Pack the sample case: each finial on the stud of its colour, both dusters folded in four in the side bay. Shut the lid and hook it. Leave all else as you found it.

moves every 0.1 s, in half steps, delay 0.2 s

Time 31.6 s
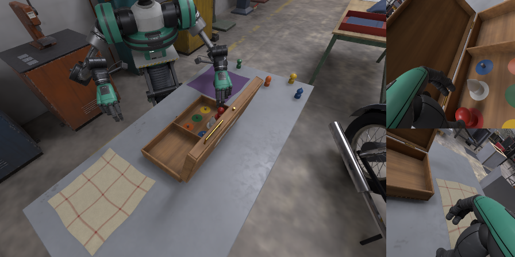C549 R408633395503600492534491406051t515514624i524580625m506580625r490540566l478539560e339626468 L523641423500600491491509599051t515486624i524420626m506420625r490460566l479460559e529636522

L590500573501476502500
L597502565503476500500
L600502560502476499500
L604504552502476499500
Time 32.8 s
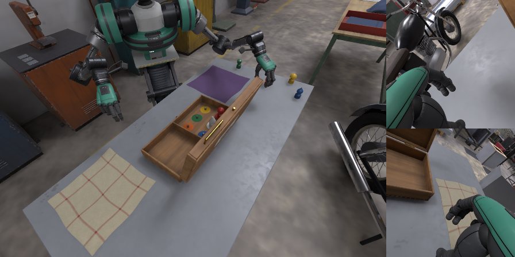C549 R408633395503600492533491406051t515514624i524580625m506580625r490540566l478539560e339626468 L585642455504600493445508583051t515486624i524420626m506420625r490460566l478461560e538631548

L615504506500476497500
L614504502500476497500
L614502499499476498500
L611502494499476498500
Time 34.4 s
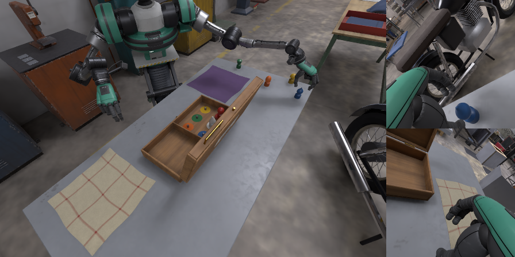C549 R408633395503600492533491406051t515514624i524580625m506580625r490540566l478539560e339626468 L639653454507600496416508553051t515486624i524420626m506420625r490460566l478461560e549610521

L500544500t500497500i500503500m500503500
L500524500t500495500i500505500m500505500
L500510500i500505500m500505500
Lt500496500i500506500m500505500
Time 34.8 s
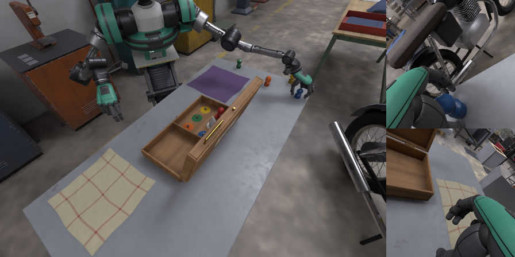C549 R408633395503600492533491406051t515514624i524580625m506580625r490540566l478539560e339626468 L639666454507600495416508553048t515485624i524422626m506422625r490460566l478461560e547611518

Lt500497500i500506500m500505500
Lt500497500i500506500m500505500
Lt500497500i500506500m500505500
Lt500496500i500506500m500505500
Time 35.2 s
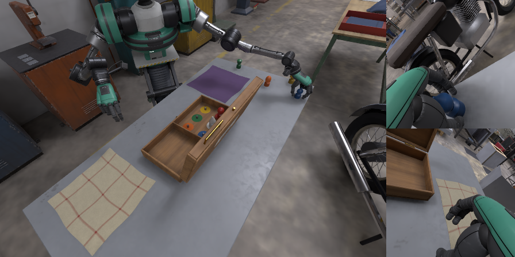C549 R408633395503600492533491406051t515514624i524580625m506580625r490540566l478539560e339626468 L639666454507600495416509553036t515480624i524429626m506428625r490460566l478461560e547611517

Lt500501500i500506500m500505500
Li500506500m500505500
Li500506500m500505500
Li500501499m500505500
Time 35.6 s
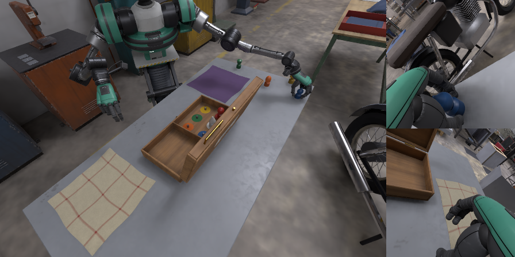C549 R408633395503600492533491406051t515514624i524580625m506580625r490540566l478539560e339626468 L639666454507600495416509553029t515479624i524436626m506435625r490460566l478461560e547611517

Lm500505500
Lt500493499i499504499m500501499
Lt500487498i499507499m500503498r500499498l501499498
Lt501482497i499509498m500505497r500500497
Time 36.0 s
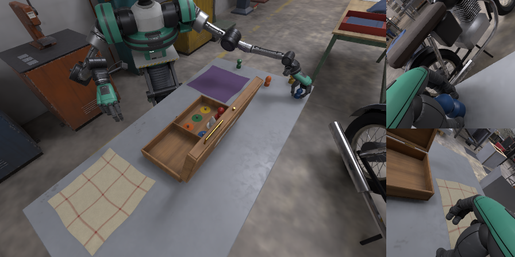C549 R408633395503600492533491406051t515514624i524580625m506580625r490540566l478539560e339626468 L639666454507600495416509553027t515481624i524439625m506439626r490460566l478461560e547611517

Lt501487498i499507498m500505498r500500497l501499497
L498496501r500500497
L496478501500502500500r500500497l500500498
L486456501500506500500r500500497l500500498
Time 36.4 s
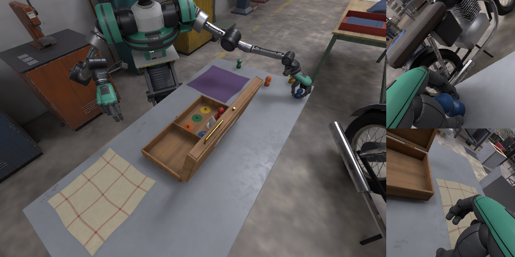C549 R408633395503600492533491406051t515514624i524580625m506580625r490540566l478539560e339626468 L639666454507600495416509553024t515479624i524440626m507438625r490460563l479460557e547611517

L460446500500510500500t501487497r500500497l500500498
L429448499500512500500t502485497i498508497m499506497l500499498
L406458495500512500500t502483497i498509497m499507497r500499497l500499498
L394464492498512501500t502483496i498510497m499508497l500499498
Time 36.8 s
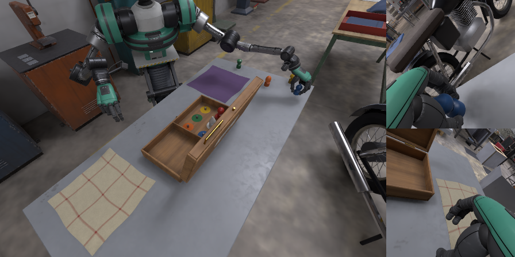C549 R408633395503600492534491406051t515514624i524580625m506580625r490540566l478539560e339626468 L634659454507600496418509557024t515479624i524440626m507438625r490460559l479460554e547615523

L389472489500512503500m500507497l500499498
L388476487500512503500r499499499l500499498
L388478484501512502500
L388482481501512502500
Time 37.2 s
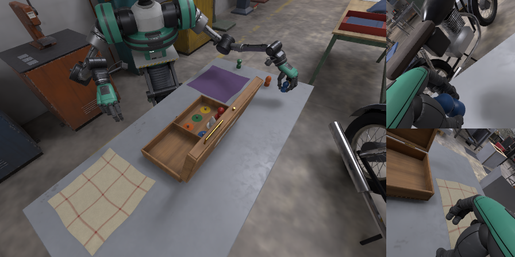C549 R408633395503600492533491406051t515514624i524580625m506580625r490540566l478539560e339626468 L612652452507600495423509563024t515478624i524441626m506439625r490459557l478459552e543625536

L389484479500512503500r500498499
L389484476500512503500
L391486472500512500500
L392486469500512500500
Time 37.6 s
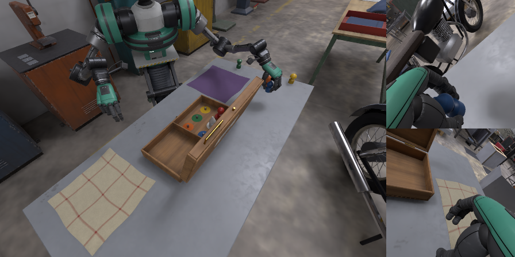C549 R408633395503600492533491406051t515514624i524580625m506580625r490540566l478539560e339626468 L589648449506600494429509569024t515478624i524441626m506439625r490457556l478458551e538631542

L391488465500512503500
L393488461500512503500
L394488459501512502500
L396490455500512500500
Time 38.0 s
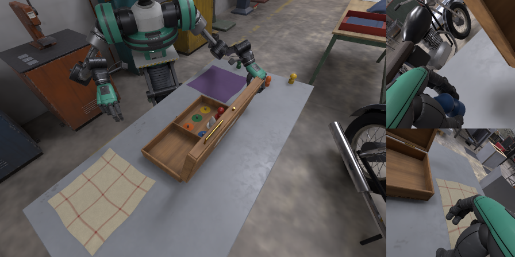C549 R408633395503600492533491406051t515514624i524580625m506580625r490540566l478539560e339626468 L567646442506600493435509575024t515478624i524441626m506439625r490457556l478458551e534635540

L397490453500512500500
L399492449500512500500
L403492445500512500500
L405494441500512503500
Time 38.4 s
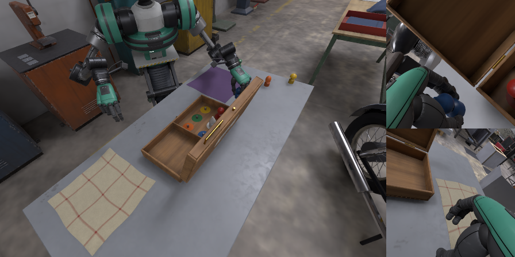C549 R408633395503600492533491406051t515514624i524580625m506580625r490540566l478539560e339626468 L546644432506600493441509580024t515478624i524441626m506439625r490457556l478458551e530637532

L407496437500512503500
L409496433500512500500
L415498427500512500500
L419500423498512501500
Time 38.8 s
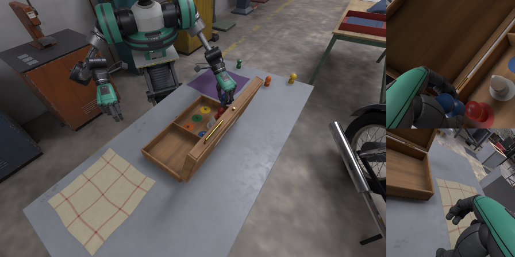C549 R408633395503600492533491406051t515514624i524580625m506580625r490540566l478539560e339626468 L526644420504600493448508585024t515478624i524441626m506439625r490457556l478458551e524638520

L426504418498512501500
L431506415499512498500e466472435
L441512415497512500500e489458438
L455520421498512501500e504452449
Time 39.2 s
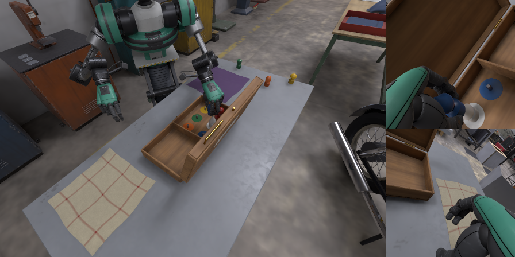C549 R408633395503600492533491406051t515514624i524580625m506580625r490540566l478539560e339626468 L510644403504600493456508589024t515478624i524441626m506439625r490457556l478458551e516635505

L476536445498510501500e504468469
L489546468498508501500t501483496i498511496m500506498e498492491
L498550487498506501500
L500544497
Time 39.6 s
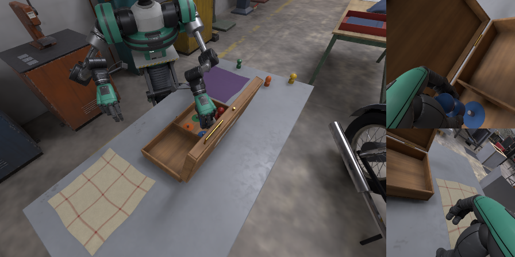C549 R408633395503600492533491406051t515514624i524580625m506580625r490540566l478539560e339626468 L501650389504600493463508593024t515478624i524441626m506439625r490457556l478458551e514627494

L501524502
L501508502
L501498502
hold
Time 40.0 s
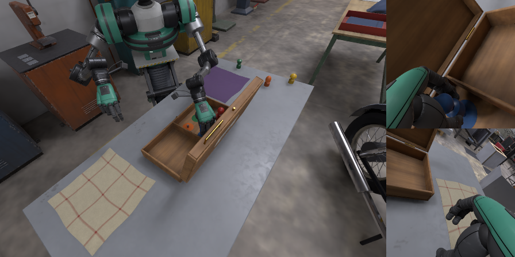C549 R408633395503600492534491406051t515514624i524580625m506580625r490540566l478539560e339626468 L501658387503600492465509593024t515478624i524441626m506438626r490457556l478458551e513629495

hold
hold
L501498502
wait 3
L501500502
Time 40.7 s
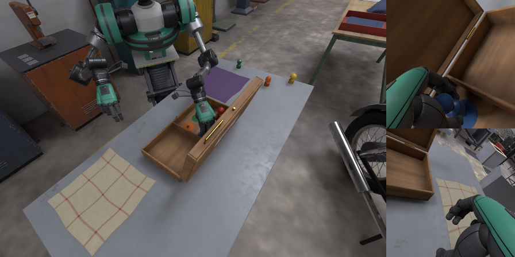C549 R408633395503600492533491406051t515514624i524580625m506580625r490540566l478539560e339626468 L501658388503600492465509593024t515478624i524441626m506438626r490457556l478458551e513629496

L500504503
L500508503
L501508502
L503506500
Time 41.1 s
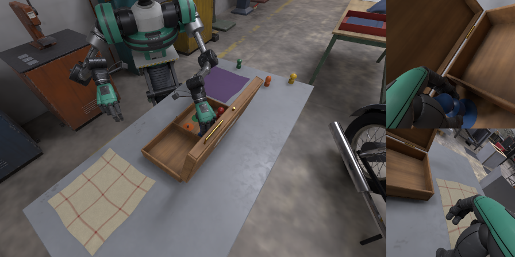C549 R408633395503600492533491406051t515514624i524580625m506580625r490540566l478539560e339626468 L501659388503600492465509593024t515478624i524441626m506438626r490457556l478458551e513629496

L503504500
L502506499
L500508500
L500510500
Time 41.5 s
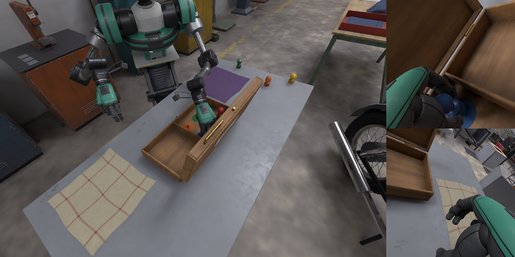C549 R408633395503600492533491406051t515514624i524580625m506580625r490540566l478539560e339626468 L502660388503600492465509593023t515478624i524441626m506438626r490457556l478458551e513630496

L501510502
L501510502
L501508502
L501506502
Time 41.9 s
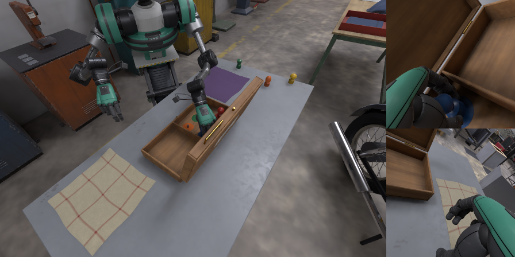C549 R408633395503600492533491406051t515514624i524580625m506580625r490540566l478539560e339626468 L502663388503600492465509593023t515478624i524441626m506439626r490457556l478458551e513630497

L502504499t503483496i497511495
hold
L501502502
L501502502
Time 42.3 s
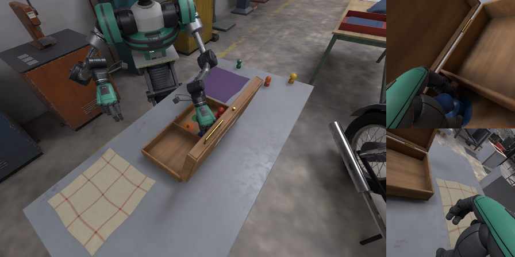C549 R408632395503600492533491406051t515514624i524580625m506580625r490540566l478539560e339626468 L502664388503600492465509593024t515479624i524441625m506439625r490457556l478458551e513630497

L500498500
hold
hold
hold
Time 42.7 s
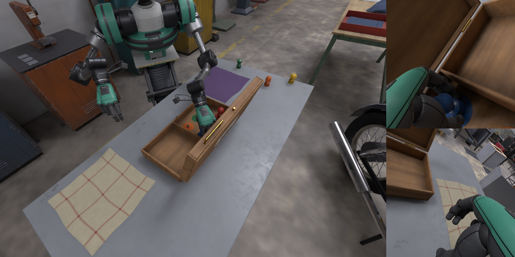C549 R408633395503600492533491406051t515514624i524580625m506580625r490540566l478539560e339626468 L502664388503600492465509593024t516478624i524441625m506439625r490457556l478458551e513630497

Lt500483496i498512496m500505498
hold
hold
hold
hold
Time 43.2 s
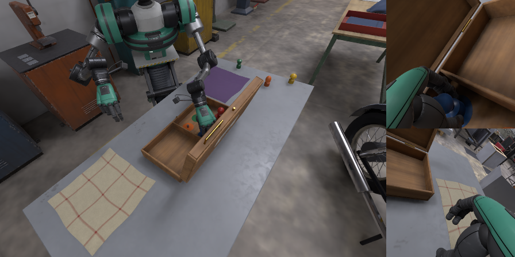C549 R408633395503600492533491406051t515514624i524580625m506580625r490540566l478539560e339626468 L502664388503600492465509593024t516478624i524441625m506439625r490457556l478458551e513630497

Lt500490499i499507498m500503499
Lt500498500i500501500m500501500
Lt500501500i500499500m500499500
Lt500501500i500498500m500498500
Lt500502500i500498500m500498500
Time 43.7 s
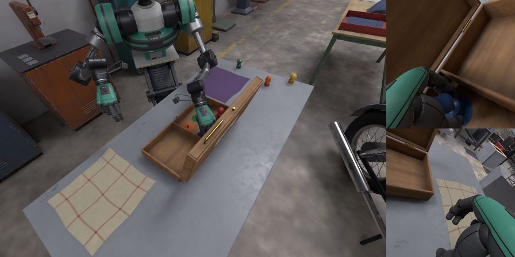C549 R408633395503600492533491406051t515514624i524580625m506580625r490540566l478539560e339626468 L502664388503600492465509593025t515479625i524440626m506438626r490457556l478458551e513630497

Lt500502500i500498500m500497500
Lt500506500i500490500m500490500r500502502l500501502
Li499487500m500488500r500501504l500501503
Lt500502500r500502507l501502506
Lt500498500l500501504
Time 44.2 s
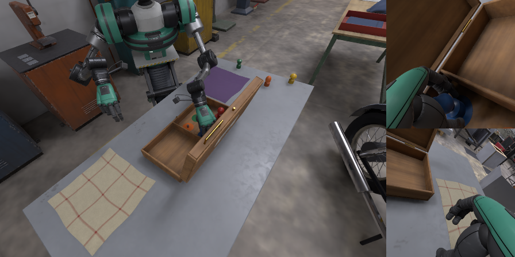C549 R408633395503600492533491406051t515514624i524580625m506580625r490540566l478539560e339626468 L502664388503600492465509593038t515484625i524432626m506430626r490458557l478459552e513630497

Lt500496500r500500503l500500503
Lm500497500r500500502l500500502
L502492499t500502500i500496500m500493499r500501503
L503474500m500492499
L503450500500498500500m500492500l501500501
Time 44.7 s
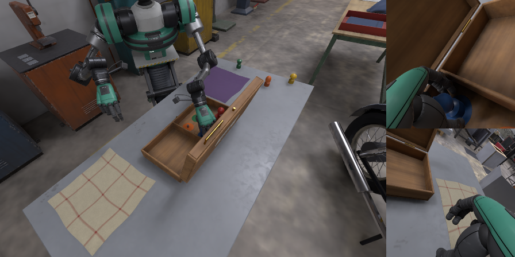C549 R408633395503600492533491406051t515514624i524580625m506580625r490540566l478539560e339626468 L501664388503600492465509593042t515483625i523425626m506426626r490459563l478460557e513630497

L503428500500496500500m500494500
L506420511501494502500e519476488
L517426542501490502500m500502500l500501501e536488511
L533442573500486500500
